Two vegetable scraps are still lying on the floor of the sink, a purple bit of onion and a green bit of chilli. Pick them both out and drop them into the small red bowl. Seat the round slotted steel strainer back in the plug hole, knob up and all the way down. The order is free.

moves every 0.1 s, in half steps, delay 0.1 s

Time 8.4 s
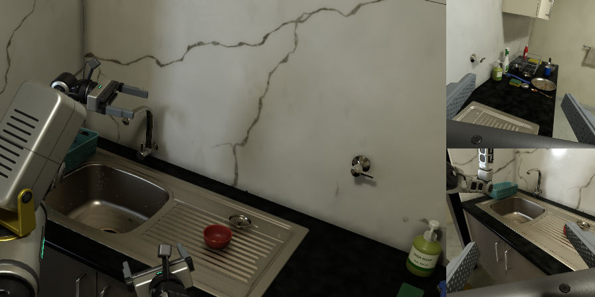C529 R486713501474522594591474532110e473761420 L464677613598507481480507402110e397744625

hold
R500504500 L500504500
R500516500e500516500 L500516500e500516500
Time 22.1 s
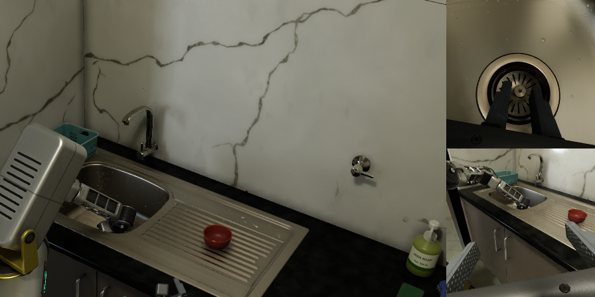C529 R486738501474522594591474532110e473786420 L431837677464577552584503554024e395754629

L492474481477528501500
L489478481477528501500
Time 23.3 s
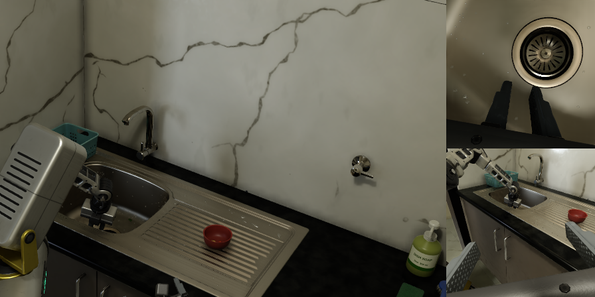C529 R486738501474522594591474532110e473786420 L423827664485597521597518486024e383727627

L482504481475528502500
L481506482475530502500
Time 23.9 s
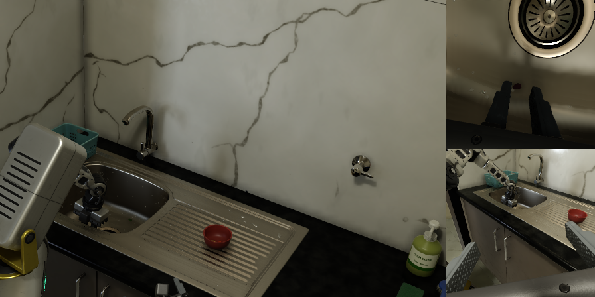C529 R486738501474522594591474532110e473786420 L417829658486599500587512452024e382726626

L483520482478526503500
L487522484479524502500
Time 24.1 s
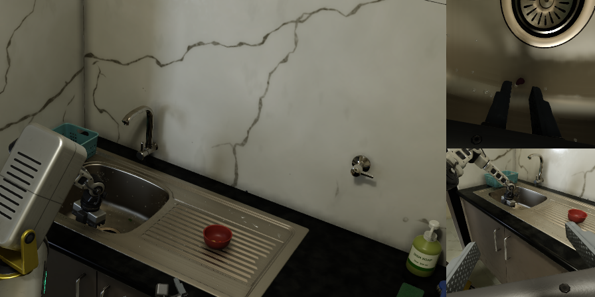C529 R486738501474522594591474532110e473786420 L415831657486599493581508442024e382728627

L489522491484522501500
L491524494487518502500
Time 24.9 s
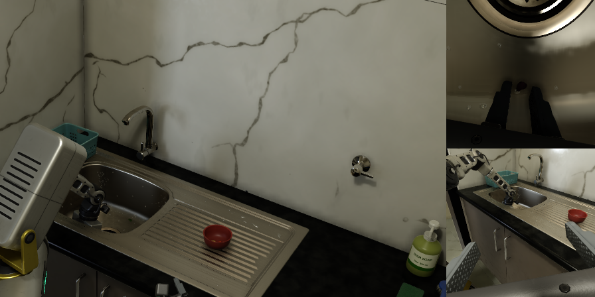C529 R486738501474522594591474532110e473786420 L412840653482596481568499427024e385737629

hold
hold
L500506500500500500485
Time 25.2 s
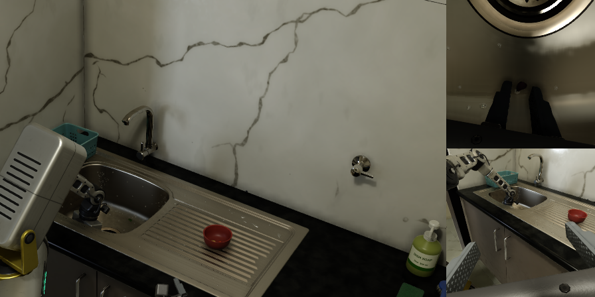C529 R486738501474522594591474532110e473786420 L412840653482596481568499427024e385737629

hold
hold
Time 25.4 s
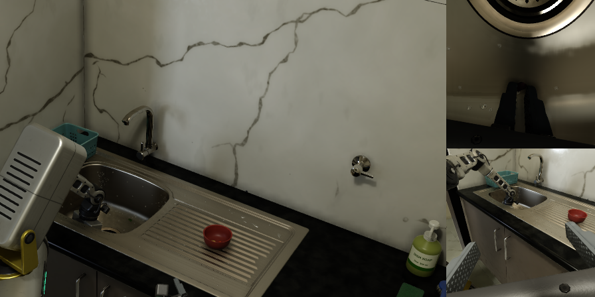C529 R486738501474522594591474532110e473786420 L412840654482596481568499427011e385737629

hold
L499506498500500500497
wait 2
L500492500
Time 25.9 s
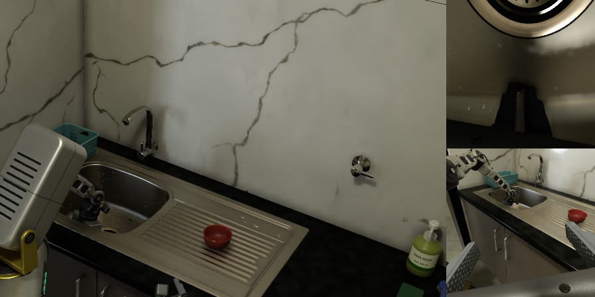C529 R486738501474522594591474532110e473786420 L412840654482596481568499427011e385737629

L504476502500500500500
L511452505502500496500
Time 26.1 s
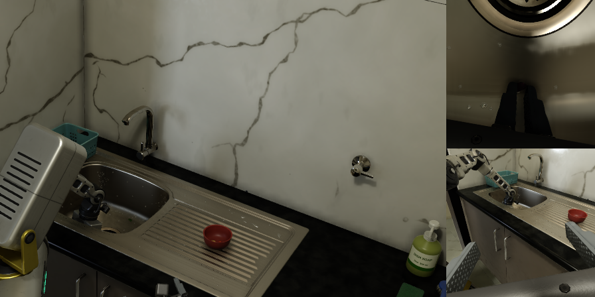C529 R486738501474522594591474532110e473786420 L412839654482596481568498427011e385736629

L517434503504502495500
L531420499504502492500
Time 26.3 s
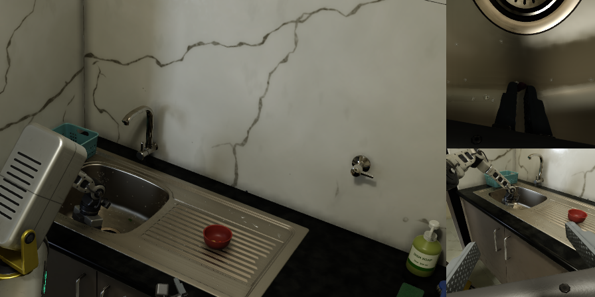C529 R486738501474522594591474532110e473786420 L414833654483597482568498427011e384733628

L544412494504504492500e474462486
L557412491506504491500
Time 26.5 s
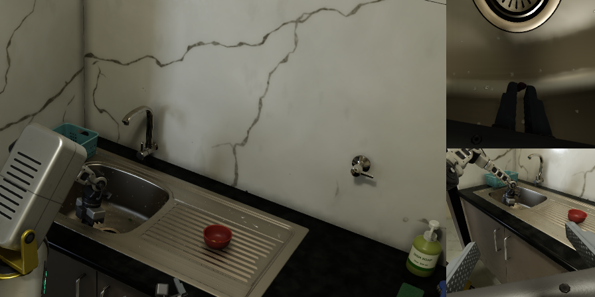C529 R486738501474522594591474532110e473786420 L417824654486598484567498426011e382728627

L564418488507504488500
L571424484507504488500
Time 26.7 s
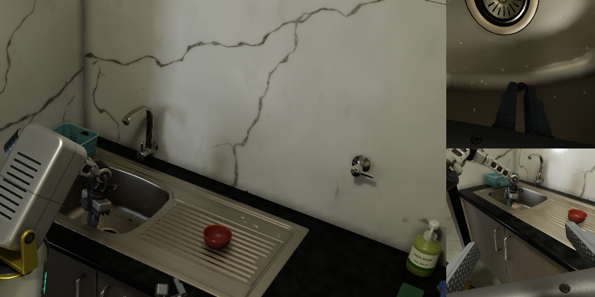C529 R486738501474522594591474532110e474786420 L424815653489599487566497425011e379725625

L576430480507504488500
L580434480508504487500
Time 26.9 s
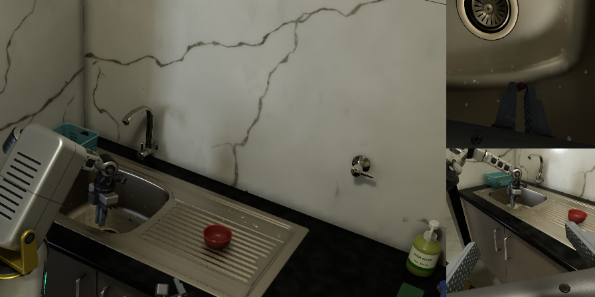C529 R486738501474522594591474532110e474786420 L432807651493599490565496424011e378723625

L584438478508504487500
L588444477508504487500
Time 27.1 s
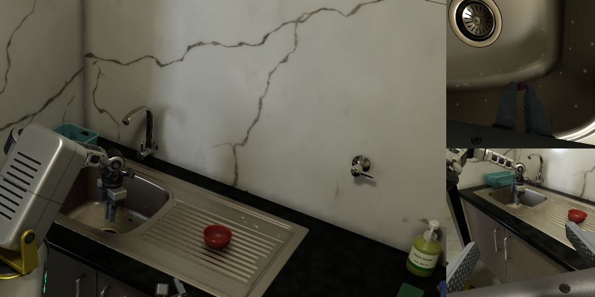C529 R486738501474522594591474532110e474786420 L441799649498600493563496423011e378723625

L591452475508504487500
L595464473511504488500
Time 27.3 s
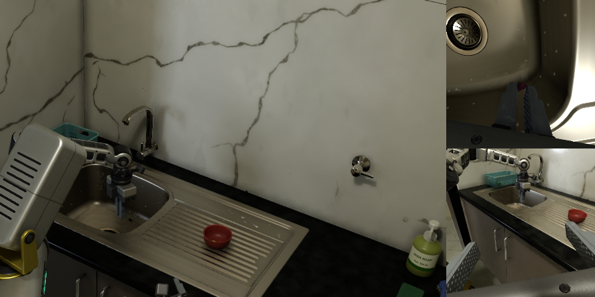C529 R486738501474522594591474532110e474786420 L450793646503600496562496422011e380725626

L599474468511504488500
L600486467508504487500
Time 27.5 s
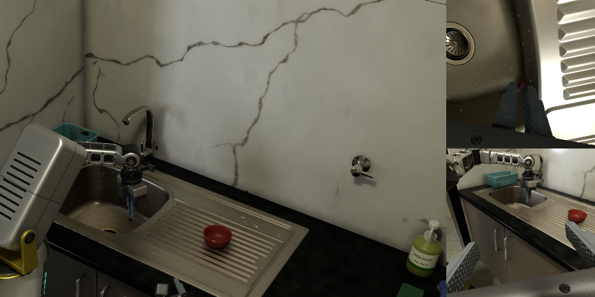C529 R486738501474522594591474532110e474786420 L461790643507600501560496420011e385731628

L601492468508504487500e580602504
L601490468511504488500
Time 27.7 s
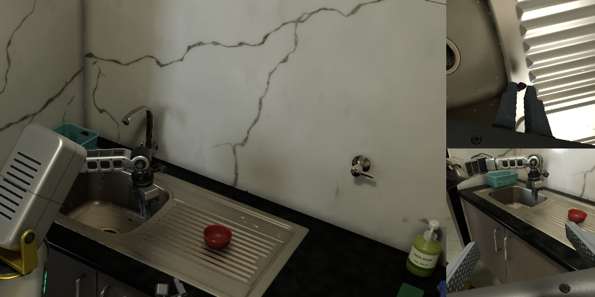C529 R486738501474522594591474532110e474786420 L472788639512599503559496419011e392743630

L603482467512504489500
L601476468511504491500
